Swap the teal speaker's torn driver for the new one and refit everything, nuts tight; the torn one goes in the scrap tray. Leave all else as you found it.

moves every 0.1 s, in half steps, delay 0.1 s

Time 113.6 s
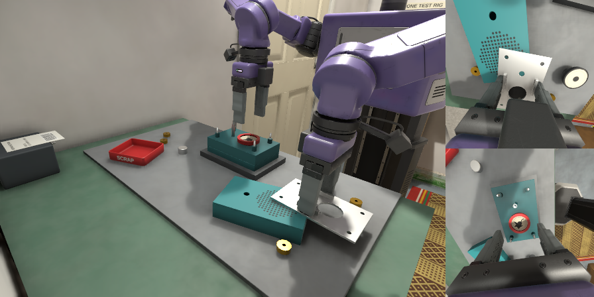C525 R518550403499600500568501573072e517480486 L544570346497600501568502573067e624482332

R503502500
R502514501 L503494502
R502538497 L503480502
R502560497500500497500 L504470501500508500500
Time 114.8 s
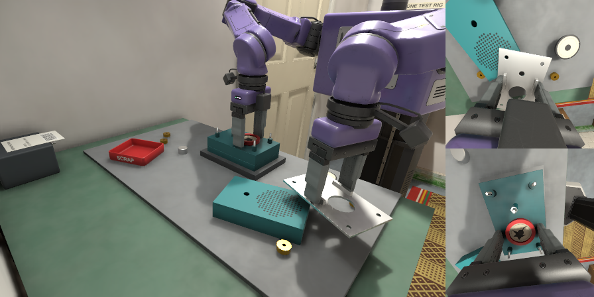C525 R519565402500600500568500573060e516486483 L548564343498600502592501540067e630483329

R502474501e500500497 L521504486500544500500
R499448504e502488504 L521506486500544500500e510522490
R494422508e507474511 L521506486500544500500e510524490
R477412522e506470525 L523510488498544499500
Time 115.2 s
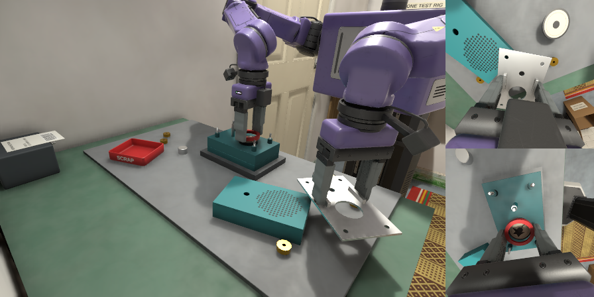C525 R519560402500600500568500573057e516484484 L552564340499600502599501513067e634486328

R451420542e500478541 L522510489498544499500
R424456562e490498554 L519514489498546499500
R410500574e483520556 L516516490497546500500
R406538576e480538553 L515520491499544502500
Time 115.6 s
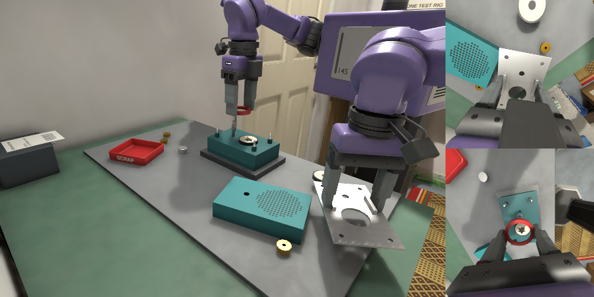C525 R511546408500600499568501573057e516479493 L555566338500600502599500484067e637489326

R410562574e481550546 L513520493499544502500
R415576571502500501500e483554537 L512522494500544500500
R419582566e486552530 L508524496498544499500
R423586564e487556526 L507528498500536500500
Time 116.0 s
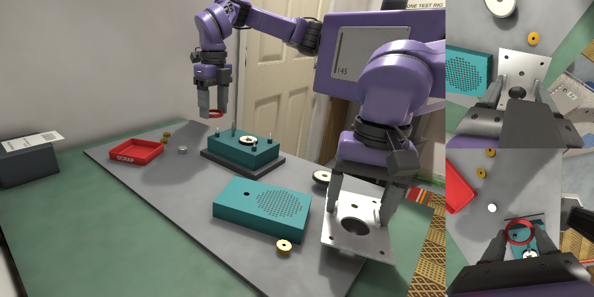C525 R492557423500600500568500573057e512489505 L558570336500600501589500454067e639493325

R428590558 L503538500499522502500
R443584549 L503540500
R461572533 L504532501
R479552519 L504520501500500500500
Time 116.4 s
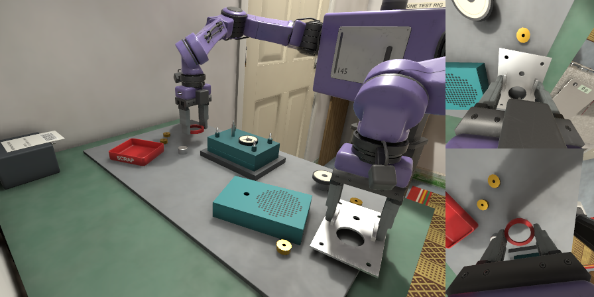C525 R479573433501600500568500573057e511497509 L558576336500600500582500442067e638496325

R493536509 L504510501
R500520503
R502510501
R503504500
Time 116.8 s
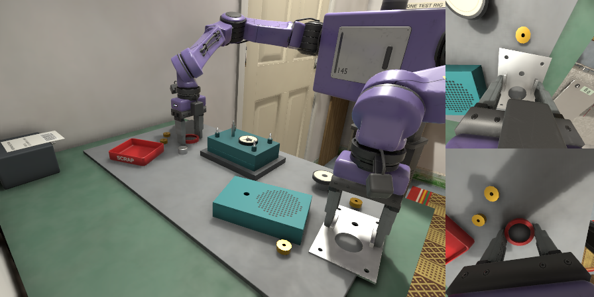C525 R477579434500600500568500573057e511499509 L558578336500600500582500442067e638496325

R503502500
hold
hold
R503502500500500500515 L503504500501500498513
hold
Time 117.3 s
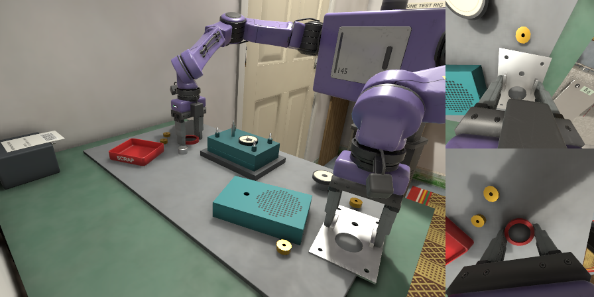C525 R477579434500600500568500573057e511499509 L558578336500600500582500442067e638496325

hold
L502502501
R503492500 L502490501
R503476500 L502470501
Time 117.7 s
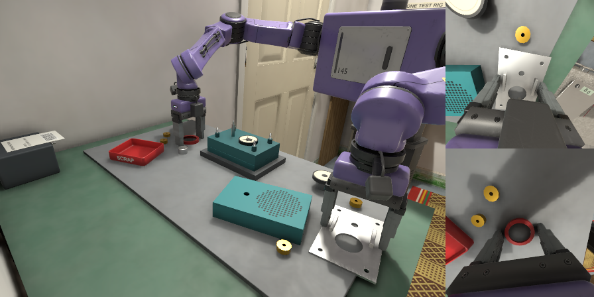C525 R477579434500600500568500573072e511499509 L558578336501600500582500442080e638496325

R513450493 L502458507500492500500
R531424481e503474493 L503460518500476500500
R552414464 L504470527500464500500
R570420448 L504480534500458500500
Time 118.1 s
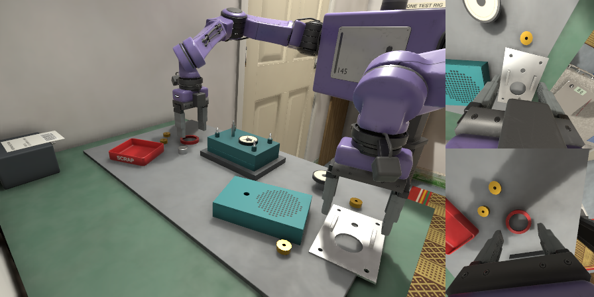C525 R480570432500600500568500573072e511495509 L558571338501600500586500450080e639493325

R583432438500500500494 L504486537500456500486
R589442433e506464448 L502488540500456500500e483488505
R593450431e508470442 L502488540500454500500
R596456431e510472436 L503490541500456500500
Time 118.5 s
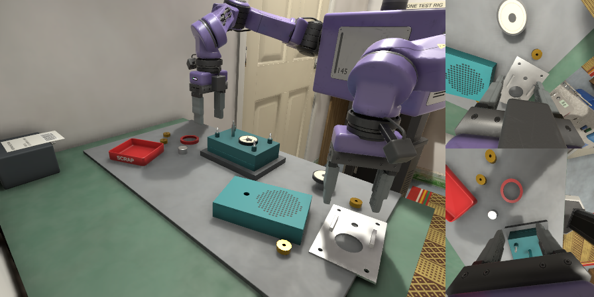C525 R495557421500600500568500573066e513487504 L558568344500600500597500475066e638490326

R596466431e514474432 L503490541500456500500
R589470433e515478430 L503490541500456500500
R579480443e514486437 L503492541500456500500
R562488455 L503492541500456500500
